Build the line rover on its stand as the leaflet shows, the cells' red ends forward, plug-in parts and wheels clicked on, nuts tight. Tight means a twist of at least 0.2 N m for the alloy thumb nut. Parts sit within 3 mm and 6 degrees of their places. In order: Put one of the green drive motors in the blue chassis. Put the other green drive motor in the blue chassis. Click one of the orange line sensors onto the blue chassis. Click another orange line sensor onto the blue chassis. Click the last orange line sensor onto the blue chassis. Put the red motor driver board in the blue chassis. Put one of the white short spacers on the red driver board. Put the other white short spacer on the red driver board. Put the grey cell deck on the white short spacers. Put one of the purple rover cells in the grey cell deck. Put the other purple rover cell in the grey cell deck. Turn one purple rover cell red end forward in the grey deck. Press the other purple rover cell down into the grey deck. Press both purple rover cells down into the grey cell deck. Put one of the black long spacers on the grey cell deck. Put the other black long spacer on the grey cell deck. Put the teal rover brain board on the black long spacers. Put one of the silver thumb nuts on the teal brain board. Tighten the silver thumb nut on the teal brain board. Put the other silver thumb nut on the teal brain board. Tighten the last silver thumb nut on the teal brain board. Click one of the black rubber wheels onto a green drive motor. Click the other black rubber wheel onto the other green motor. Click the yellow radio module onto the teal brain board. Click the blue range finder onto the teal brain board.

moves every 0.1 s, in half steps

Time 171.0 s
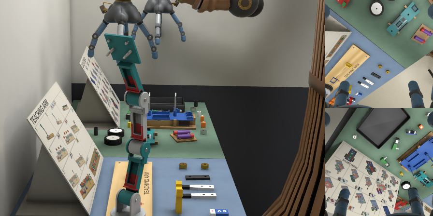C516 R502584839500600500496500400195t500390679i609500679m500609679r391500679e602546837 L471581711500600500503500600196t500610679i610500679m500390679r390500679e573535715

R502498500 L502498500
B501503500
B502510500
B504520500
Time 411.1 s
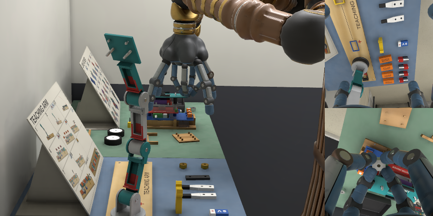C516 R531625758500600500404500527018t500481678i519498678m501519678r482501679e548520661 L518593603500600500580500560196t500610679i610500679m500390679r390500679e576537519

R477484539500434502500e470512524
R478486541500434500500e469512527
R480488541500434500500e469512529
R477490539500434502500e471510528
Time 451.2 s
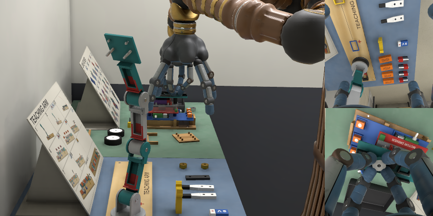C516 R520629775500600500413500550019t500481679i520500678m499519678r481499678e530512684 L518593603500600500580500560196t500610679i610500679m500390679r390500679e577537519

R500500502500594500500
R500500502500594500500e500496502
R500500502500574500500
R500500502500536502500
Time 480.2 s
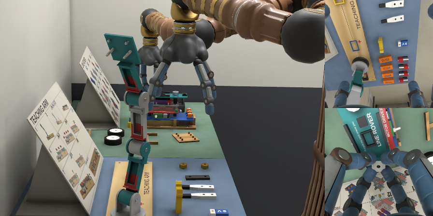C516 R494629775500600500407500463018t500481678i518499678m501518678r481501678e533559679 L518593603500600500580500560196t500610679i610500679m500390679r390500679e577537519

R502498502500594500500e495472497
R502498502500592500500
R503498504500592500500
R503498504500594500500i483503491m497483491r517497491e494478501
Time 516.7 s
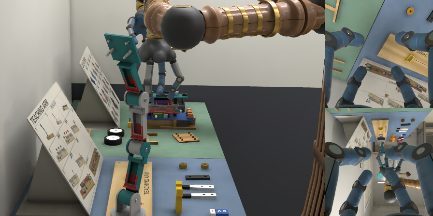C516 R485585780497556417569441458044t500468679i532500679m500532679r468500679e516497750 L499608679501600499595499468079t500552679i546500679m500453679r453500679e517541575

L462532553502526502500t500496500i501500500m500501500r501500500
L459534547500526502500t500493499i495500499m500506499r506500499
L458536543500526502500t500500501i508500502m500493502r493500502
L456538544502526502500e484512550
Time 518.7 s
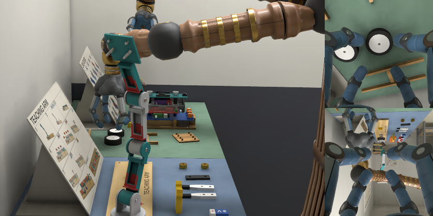C516 R486585780497556417569441458044t500468679i532500679m500532679r468500679e516497749 L462645717500600500547500412074t500547678i547500678m500453678r453500678e508556625

hold
L502498498
R503498493 L501496496
hold
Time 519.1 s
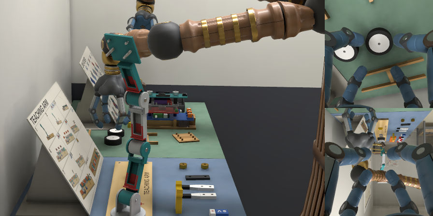C516 R485585780497556417569441458044t500468679i532500679m500532679r468500679e516497749 L462645717500600500547500412074t500547678i547500678m500453678r453500678e508556625

hold
R504498497
hold
L504500497
L504512497
L502528498
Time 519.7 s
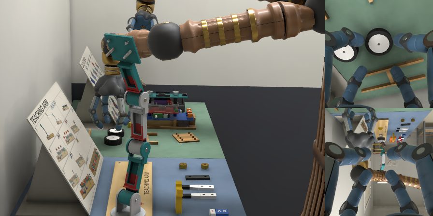C516 R486585779497556417569441458044t500468679i532500679m500532679r468500679e516497749 L462646717500600500547500412074t500547678i547500678m500453678r453500678e509557625

L502538498
L504544497
L504542497
L504532497
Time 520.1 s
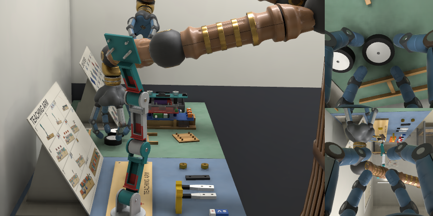C516 R486585779497556417569441458044t500468679i532500679m500532679r468500679e516497749 L462656717501600500547500412074t500547678i547500678m500453678r453500678e510563626

L504524497e502508512
L502518498e502506512
L502510498
hold
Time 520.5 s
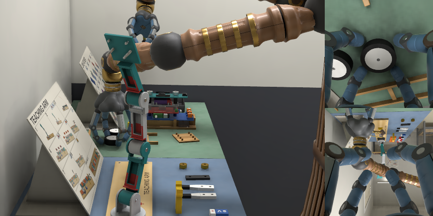C516 R486585779497556417569441458044t500468679i532500679m500532679r468500679e516497749 L462660717500600500547500412074t500547678i547500678m500453678r453500678e510564627

L502498498
Lt500499500i499500500m500501500r501500500
Lt500496500i496500500m500504500r504500500
hold
Lt500496500i496500500m500504500r504500500
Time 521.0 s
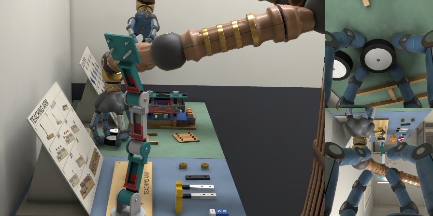C516 R486585779497556417569441458044t500468679i532500679m500532679r468500679e516497749 L462660717500600500547500412068t500544678i545500678m500456678r456500678e510564627

Lt500496500i496500500m500504500r504500500
Lt500496500i496500500m500504500r504500500
Lt500496500i496500500m500504500r504500500
Lt500496500i496500500m500499500r504500500
Lt500499499i498500499m500503499r502500499
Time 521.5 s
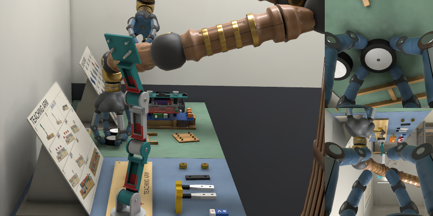C516 R486585779497556417569441458044t500468679i532500679m500532679r468500679e516497749 L462660717500600500547500412061t500539679i540500679m500459679r460500679e510564627

Lt500493497i490500496m500512496r510500496
Lt500488495i481500492m500520492r518500492
Lt500486494i479500491m500522491r521500491
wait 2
R502510479t500496500i504500500m500503500r496500500 L502476498
R501524457 L504456499
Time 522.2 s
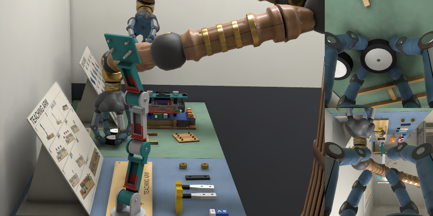C516 R485586778497556417569441458046t500467679i533500679m500533679r467500679e516497748 L462659717500600500547500412058t500538678i539500678m500461678r462500678e510563627

R502540430i503500500e496516458 L506448501506504501500
R503550414e496518448 L515448505516510499500
R502554410e495526444 L526440515533518500500
R501554416e496526450 L537434523547524503500
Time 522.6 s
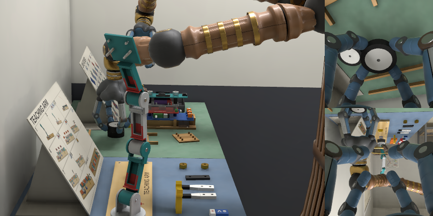C516 R485597761497556417569441458051t500464679i536500679m500535679r464500679e515500736 L465646720500599513540512409058t500538678i539500678m500461678r462500678e510561617

R501544436e497522466 L544434526556528507500
R502530461 L547434529561530510500
R503514483 L548436533562530514500e548574413
R503502495 L548440535562528516500e555584428
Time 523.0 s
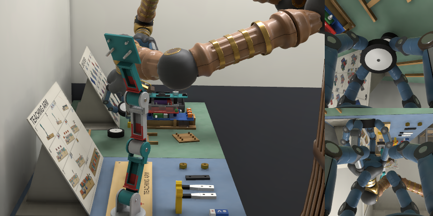C516 R485605751497556417569441458051t500464679i536500679m500535679r464500679e515503730 L475632727501585553518552417058t500538678i539500678m500461678r462500678e517572594

L544448536558522517500e559590449
L537458533550518516500
L526476527537512513500
L517494521524506507500
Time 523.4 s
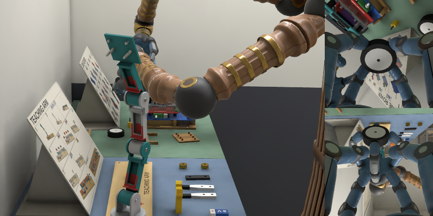C516 R485604751497556417569441458051t500464679i536500679m500535679r464500679e515503730 L483622735502561580500580439058t500538678i539500678m500461678r462500678e528589586

L509500513
L505500503504502499500
hold
hold
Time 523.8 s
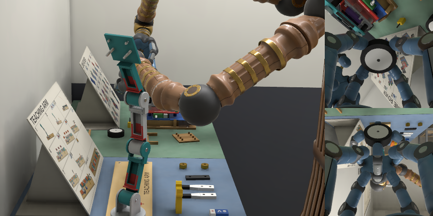C516 R485605751497556417569441458051t500464679i536500679m500535679r464500679e515503730 L483622737503556583498583444058t500538678i539500678m500461678r462500678e530592586

R500514490
R500532480498500500500
R501540473
R499538474
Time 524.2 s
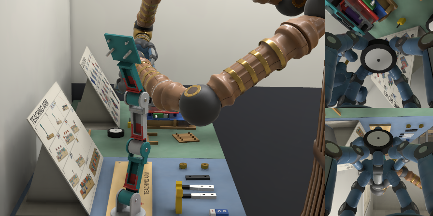C516 R484610748497555417569441459051t500464679i536500679m500535679r464500679e514507729 L483622737503556583499583444058t500538678i539500678m500461678r462500678e530592586

R501532475
R504528479e497518496
R503522483500500502500
R502516487
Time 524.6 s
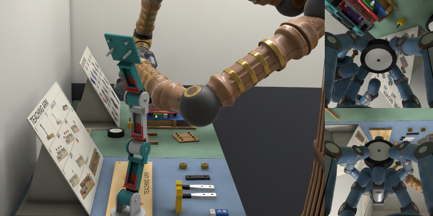C516 R484617743497555417569441459051t500464679i536500679m500535679r464500679e514511727 L484622737503556583499583444058t500538678i539500678m500461678r462500678e530592586

R502508491500500500500
hold
hold
Rt500503500i497500500m500497500r503500500
Rt500505500i495500500m500494500r505500500
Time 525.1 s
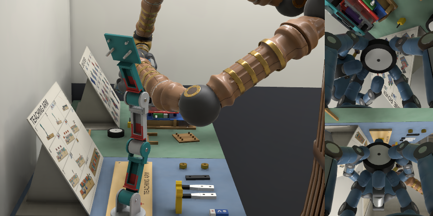C516 R484618742497555417569441459048t500466679i534500679m500534679r465500679e514512726 L483622737503556583499583444058t500538678i539500678m500461678r462500678e530592586

Rt500505500i495500500r505500500
Rt500505500i495500500m500494500r505500500
Rt500505500i495500500m500494500r505500500
Rt500505500i495500500m500494500r505500500
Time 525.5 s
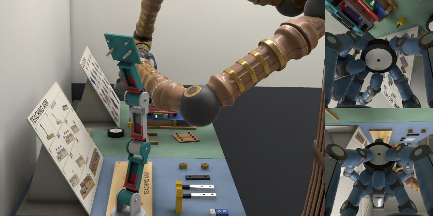C516 R484618742497555417569441459036t500471679i529500679m499528680r471500679e514512726 L483622737503556583499583444058t500538678i539500678m500461678r462500678e530592586

Rt500500499i499500500m501499500r506500500
Rt500502499i497500499m501496498r502500499
Rt500503499i495500498m501494497r503499498
Rm501495498
Ri496501498
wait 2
Lt500493497i490500496m500511496r510500496
Lt500501500i499500500m500501500r501500500
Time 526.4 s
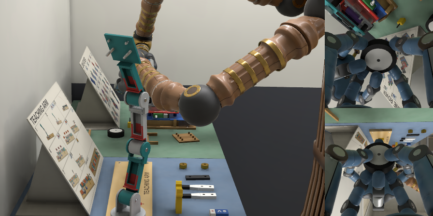C516 R484618742497555417569441458034t500472679i528499679m499527680r473501679e514512726 L483622737503556582499583444058t500538678i539500678m500461678r461500678e530592586

Li501500500m500499500r499500500
Lt500501500i501500500m500499500r499500500
Lt500502500i502500500m500498500r498500500
Lt500503500i502500500m500498500r498500500
